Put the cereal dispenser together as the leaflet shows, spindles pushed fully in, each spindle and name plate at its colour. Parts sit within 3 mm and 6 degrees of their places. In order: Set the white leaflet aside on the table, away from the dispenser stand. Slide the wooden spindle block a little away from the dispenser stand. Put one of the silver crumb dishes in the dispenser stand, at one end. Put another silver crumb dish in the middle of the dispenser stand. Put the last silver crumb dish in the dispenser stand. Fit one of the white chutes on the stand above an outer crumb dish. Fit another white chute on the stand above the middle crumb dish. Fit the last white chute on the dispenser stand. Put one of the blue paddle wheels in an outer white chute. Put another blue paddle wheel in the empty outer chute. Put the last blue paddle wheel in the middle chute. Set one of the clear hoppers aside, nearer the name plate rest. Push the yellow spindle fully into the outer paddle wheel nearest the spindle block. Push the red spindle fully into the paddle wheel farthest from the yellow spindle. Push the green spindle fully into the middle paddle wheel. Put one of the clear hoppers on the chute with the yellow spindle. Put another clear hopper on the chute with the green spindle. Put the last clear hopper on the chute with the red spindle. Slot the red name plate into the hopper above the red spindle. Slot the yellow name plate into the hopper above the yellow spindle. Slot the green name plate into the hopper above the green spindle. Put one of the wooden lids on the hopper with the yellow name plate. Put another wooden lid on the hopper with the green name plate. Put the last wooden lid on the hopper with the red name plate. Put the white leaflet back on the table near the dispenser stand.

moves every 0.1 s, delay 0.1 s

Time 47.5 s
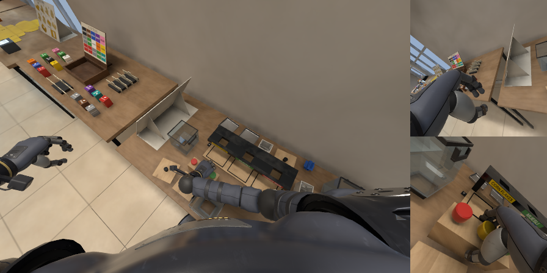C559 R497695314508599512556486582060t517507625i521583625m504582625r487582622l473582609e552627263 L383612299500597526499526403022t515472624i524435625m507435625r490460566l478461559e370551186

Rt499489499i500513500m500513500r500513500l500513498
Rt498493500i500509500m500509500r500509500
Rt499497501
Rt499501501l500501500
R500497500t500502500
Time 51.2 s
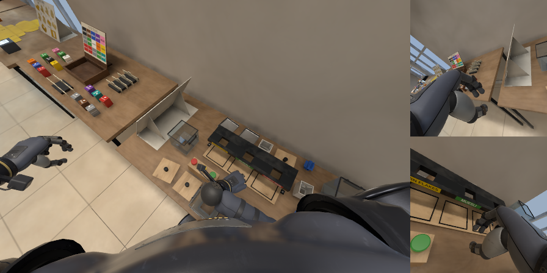C559 R534671289512599507586486550025t515527625i524565625m506567625r490540566l478539560e572626225 L383612299500597526499526403022t515472624i524435625m507435625r490460566l478461559e370551186

R540510473501514499500t501512497i499494498m500494498r500501498l501501498e508486459
R540510473501514499500t500504499i500498500m500498500r500501500l501500500e505484461
R541510473500514499500t501508498i500496499m500496499r500501498l501501498e506483466
R540511473500515500500t500497501i500502501m500501501r500500501l500500501e511484474
R540511473500514500500t500495502i500503501r500500501e509484475
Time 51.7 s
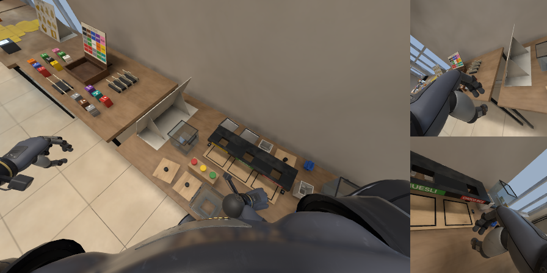C559 R557677274514599504596485525011t516536623i523561624m506562624r490541564l479539558e577617205 L384612299500597526499526403022t515472624i524435625m507435625r490460566l478461559e370551187

R540510474500514499500t499493502m500502501e505483474
R540510473500514499500e502482476
R540511473500514499500
R541510473500514499500
R541510473500514500500
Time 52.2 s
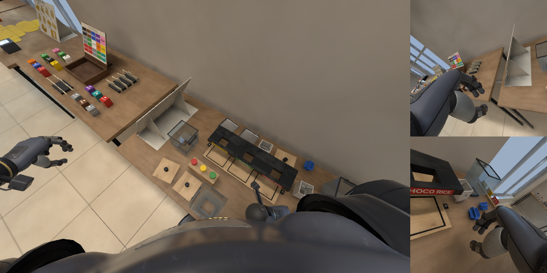C559 R579683259516599500599484498020t515529625i523564626m506564625r490541566l479539560e580607193 L384612299500597526499526403022t515472624i524435625m507435625r490460566l478461559e370551187

R541511473499514500500
R541510473499514499500e508488491
R540510474500514499500e508489492
R540510474500514500500e507490493
R540510473500514500500e506491494
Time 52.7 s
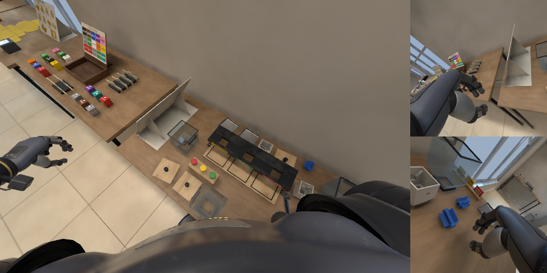C559 R602688244515599496595484472020t515529625i523564626m506564625r490541566l479539560e584600188 L383612299500597526499526403022t515472624i524435625m507435625r490460566l478461559e370551186

R540510473500514499500e505493496
R541510473499514499500e505495499
R540510474499513500500e506496500
R538510475500513500500e507498502
R534508478500512499500
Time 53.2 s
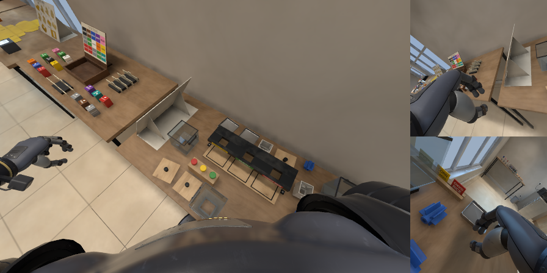C559 R624694229514599491584484448020t515529625i523564626m506564625r490541566l479539560e587598187 L383612299500597526499526403022t515472624i524435625m507435625r490460566l478461559e370551186

R528506482500509499500
R521505486499507500500
R515504490499505500500
R508502495500503500500
R503500498
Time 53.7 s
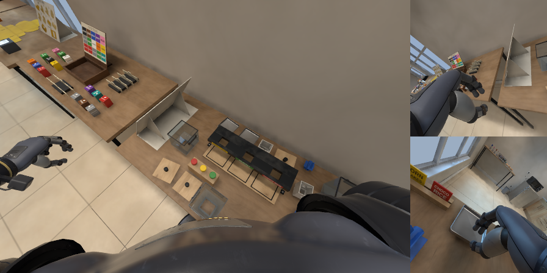C559 R634697222513599489577483438020t515529625i523564626m506564625r490541566l479539560e589598188 L383612299500597526499526403022t515472624i524435625m507435625r490460566l478461559e370551186

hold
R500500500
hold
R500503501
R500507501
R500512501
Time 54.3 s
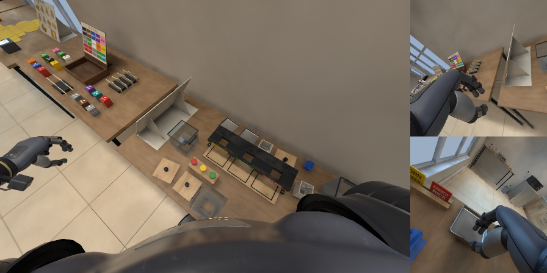C559 R635698222513599490577483438020t515529625i523564626m506564625r490541566l479539560e589598189 L383612299500597526499526403022t515472624i524435625m507435625r490460566l478461559e370551186

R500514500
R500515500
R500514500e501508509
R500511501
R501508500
